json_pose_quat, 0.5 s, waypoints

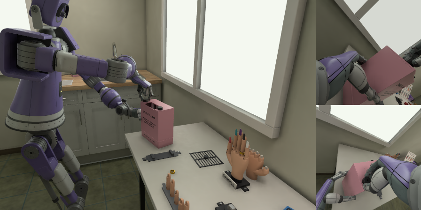R 467 87 237, 0 0 -100, 90 -44 0, 18, tips 15 30 124, 23 63 125, 6 63 125, -10 43 56. L 493 107 113, 31 -94 -9, -95 -32 0, 96, tips 15 14 122, 21 -104 125, 4 -98 127, -13 -98 122. Base. Camera 348 -1075 607, 16 93 -33, 99 -16 0
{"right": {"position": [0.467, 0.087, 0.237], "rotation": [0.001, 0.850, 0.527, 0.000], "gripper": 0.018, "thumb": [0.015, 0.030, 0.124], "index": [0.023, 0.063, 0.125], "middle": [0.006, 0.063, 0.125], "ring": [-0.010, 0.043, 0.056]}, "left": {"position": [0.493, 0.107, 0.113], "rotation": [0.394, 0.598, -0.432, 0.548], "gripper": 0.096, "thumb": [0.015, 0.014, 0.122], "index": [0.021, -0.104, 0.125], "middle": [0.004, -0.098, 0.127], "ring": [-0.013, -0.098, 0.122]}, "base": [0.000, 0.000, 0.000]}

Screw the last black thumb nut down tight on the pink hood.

{"right": {"position": [0.468, 0.086, 0.237], "rotation": [0.001, 0.766, 0.642, 0.000], "gripper": 0.022, "thumb": [0.015, 0.027, 0.124], "index": [0.024, 0.065, 0.125], "middle": [0.006, 0.064, 0.125]}, "left": {"position": [0.493, 0.108, 0.113], "rotation": [0.394, 0.599, -0.431, 0.547], "gripper": 0.085, "thumb": [0.015, -0.008, 0.126], "index": [0.021, -0.094, 0.128], "middle": [0.004, -0.087, 0.127], "ring": [-0.013, -0.094, 0.123]}}
